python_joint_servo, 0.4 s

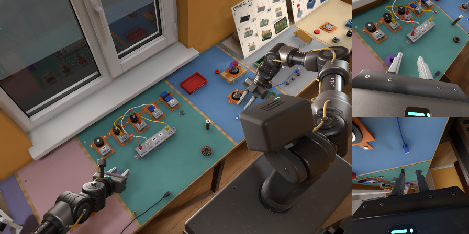R joints 64 68 -90 76 -58 41 9, 443 -446 96, 0 71 -71, -100 -1 0, 30. L joints 89 52 -123 119 -13 -17 -95, 514 184 159, 41 -57 -71, -81 -59 0, 40. Torso joints 760. Base. Camera 32 243 1130, 46 -33 -83, -64 -77 -5
right.servo_j([1.123, 1.186, -1.571, 1.319, -1.014, 0.723, 0.152])
right.gripper.move(0.030)
left.servo_j([1.562, 0.902, -2.146, 2.075, -0.227, -0.301, -1.659])
left.gripper.move(0.040)
torso.move(0.760)
base.move(0.000, 0.000, 0.000)

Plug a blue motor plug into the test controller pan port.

right.servo_j([1.089, 1.155, -1.582, 1.268, -0.990, 0.736, 0.132])
left.servo_j([1.580, 0.944, -2.152, 2.049, -0.245, -0.187, -1.725])
